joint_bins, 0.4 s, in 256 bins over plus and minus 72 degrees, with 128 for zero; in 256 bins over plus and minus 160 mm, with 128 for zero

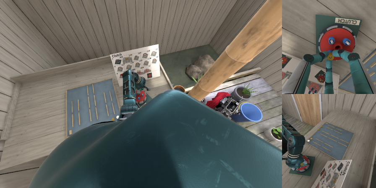R joints 48 28 63 -40 -82 -100, 345 -395 97, 0 0 -100, 58 82 0, 17, tips 0 -11 153, 17 10 152, -17 10 152. Torso joints 830. Base. Head -53 63. Camera 67 -53 885, 28 -36 -89, -79 -61 0

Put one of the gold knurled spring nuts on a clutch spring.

137 114 150 165 165 42 51 128 119 128 131 129 128 123 131 128 128 128 128 128 128 128
